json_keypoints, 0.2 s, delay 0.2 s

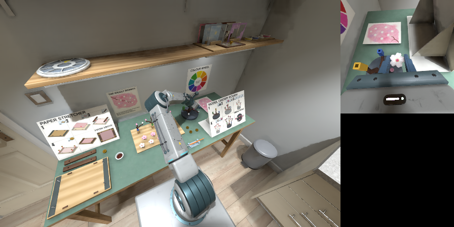R 616 -429 157, 9 -75 -66, -99 -12 0, 37. Camera -1 116 811, 66 -29 -69, -41 -91 0
{"arm": {"points": [604.4, -339.7, 235.9, 643.9, -425.6, 156.7, 587.3, -432.6, 156.7]}}

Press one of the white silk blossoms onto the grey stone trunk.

{"arm": {"points": [619.8, -369.3, 207.1, 632.9, -460.0, 128.9, 612.9, -460.6, 128.9]}}
